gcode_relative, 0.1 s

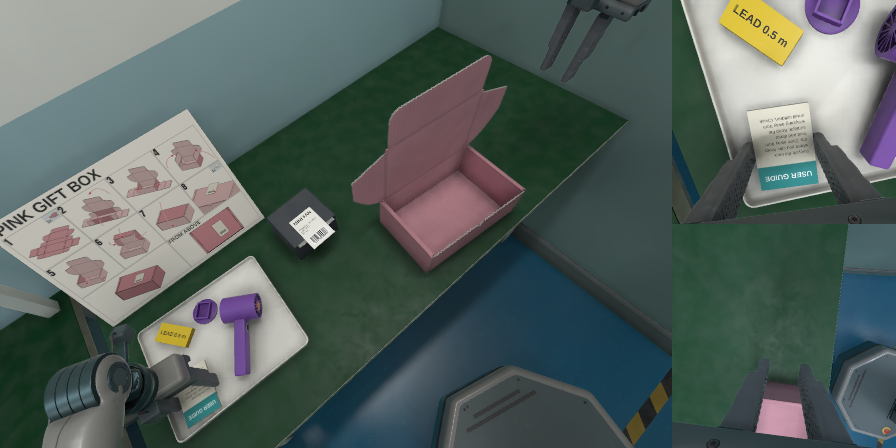R 714 -256 1002, 0 0 -100, -99 -16 0, 35. L 537 643 767, 0 0 -100, 12 -99 0, 70. Base. Camera 373 322 1441, 48 -11 -87, -42 -90 -12

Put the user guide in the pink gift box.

T2 G91 G1 X-0.1 Y0.5 Z6.5 A0.0 B0.0 C0.0 S67.3
